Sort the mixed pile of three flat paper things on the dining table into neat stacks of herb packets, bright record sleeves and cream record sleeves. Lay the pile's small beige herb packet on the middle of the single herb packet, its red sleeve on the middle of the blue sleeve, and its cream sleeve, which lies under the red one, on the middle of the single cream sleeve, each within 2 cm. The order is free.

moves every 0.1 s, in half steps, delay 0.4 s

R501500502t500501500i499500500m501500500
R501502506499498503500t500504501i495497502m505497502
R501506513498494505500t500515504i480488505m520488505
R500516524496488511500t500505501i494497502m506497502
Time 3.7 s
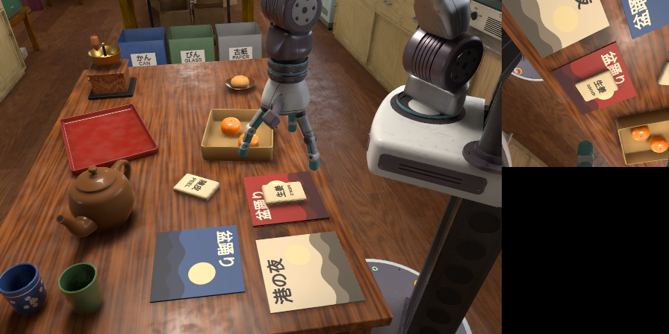C537 R508594386499600500433500574119t500431623i559534623m441534623e552507410

R501528535494482516500t500516503i480488503m520488503
R501540548495474522500t500495497i508504496m492504496
R501550559496468529500t500504500i494496500m506496500
R504558569500464529500t500493498i510506497m490506497
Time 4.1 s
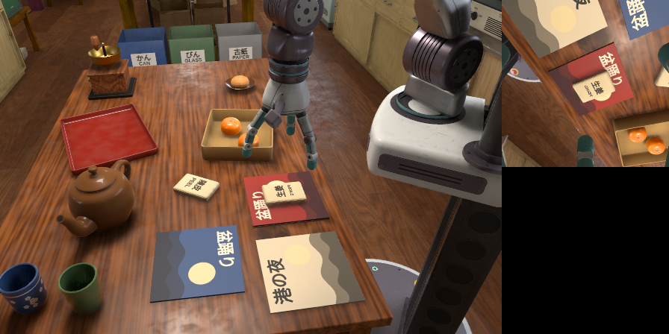C537 R508595388495600498430498571099t500441626i547527627m453527627e553506411

R506564574506462528500t500494498i508505497m492505497
R507570576512460521500
R510574577517458517500
R514578577520458506500
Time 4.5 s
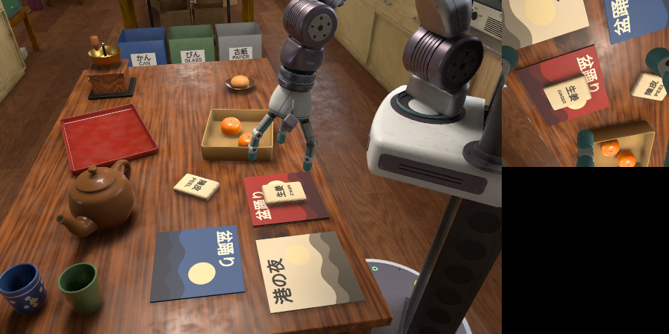C537 R508605398479597493418486555095t500443625i546526626m454526626e553505416

R516580576521458497500
R517580574521460488500
R519580568518460483500
R519572560512464479500
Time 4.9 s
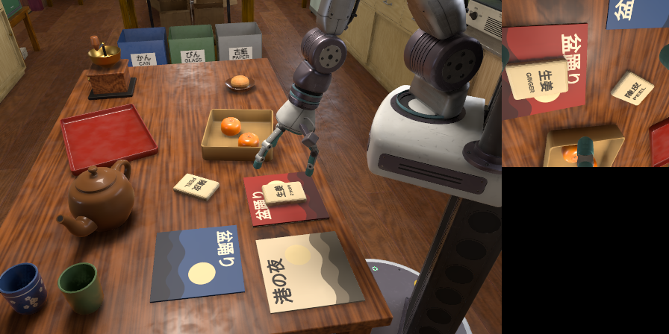C537 R510621413470595495408473527113t500436623i555531623m445531623e542511419

R519560549508470479500
R515544537505478482500
R510530526503484488500
R505516515
